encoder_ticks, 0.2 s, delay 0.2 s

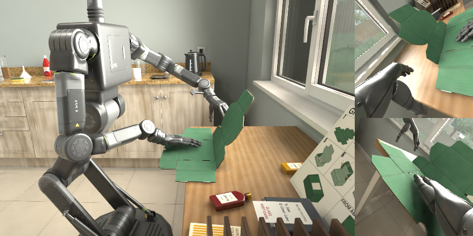R joints 1 16 -60 102 -28 -43 46, 302 58 718, 27 16 -95, 82 49 31, 29, tips 55 104 74, 27 143 97, 4 153 102, -18 145 98, -40 123 85. L joints 38 67 -64 85 123 -27 -63, 461 341 805, 14 -18 -97, -72 65 -22, 96, tips 15 12 123, 21 -106 124, 4 -106 125, -12 -107 122, -28 -105 102. Torso joints 339. Base. Camera 525 -955 1216, -21 93 -29, 98 21 -3
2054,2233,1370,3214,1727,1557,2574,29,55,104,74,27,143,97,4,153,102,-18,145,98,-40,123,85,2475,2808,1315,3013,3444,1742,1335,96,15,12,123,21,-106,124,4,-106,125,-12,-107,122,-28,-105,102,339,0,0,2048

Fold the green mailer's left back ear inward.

2072,2230,1361,3200,1781,1518,2551,14,56,104,74,27,142,98,4,130,121,-18,143,99,-40,123,85,2679,2816,1045,3141,3003,1830,2005,96,15,12,123,21,-106,124,4,-106,125,-12,-107,121,-28,-105,102,338,0,0,2048
